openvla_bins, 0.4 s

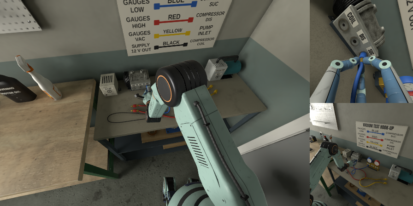R -45 -90 818, -14 -62 77, 84 -48 -24, 7, tips 0 -12 146, 11 6 145, -10 5 145. Base. Camera 667, 0 -58 -82

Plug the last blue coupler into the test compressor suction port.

129 125 115 128 128 128 46 128 108 134 149 139 137 106 140 138 128 128 128
